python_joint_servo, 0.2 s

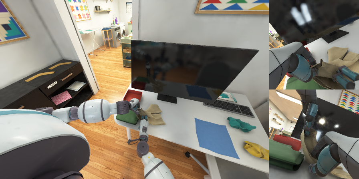R joints 7 14 -56 98 -76 -42 101, 502 149 311, 68 31 -67, 70 -1 71, 28, tips 21 34 153, 30 82 155, 6 82 154. L joints 23 57 -48 124 8 -60 75, 539 218 397, 16 -15 -97, -98 -12 -15, 0, tips 24 -53 151, 30 -74 155, 6 -70 153. Torso joints 569. Base. Head 25 43. Camera 101 36 1080, 66 31 -68, 43 -90 0
right.servo_j([0.123, 0.251, -0.976, 1.713, -1.334, -0.731, 1.771])
right.gripper.move(0.028)
right.move_thumb(0.021, 0.034, 0.153)
right.move_index(0.030, 0.082, 0.155)
right.move_middle(0.006, 0.082, 0.154)
left.servo_j([0.393, 0.989, -0.837, 2.163, 0.147, -1.049, 1.311])
left.gripper.move(0.000)
left.move_thumb(0.024, -0.053, 0.151)
left.move_index(0.030, -0.074, 0.155)
left.move_middle(0.006, -0.070, 0.153)
torso.move(0.569)
base.move(0.000, 0.000, 0.000)
head.move(0.442, 0.747)

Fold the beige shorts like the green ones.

right.servo_j([0.134, 0.248, -0.972, 1.707, -1.321, -0.725, 1.764])
right.move_thumb(0.021, 0.033, 0.153)
left.servo_j([0.393, 0.990, -0.836, 2.164, 0.147, -1.049, 1.312])
left.move_thumb(0.026, -0.078, 0.138)
left.move_index(0.029, -0.051, 0.145)
left.move_middle(0.007, -0.062, 0.149)
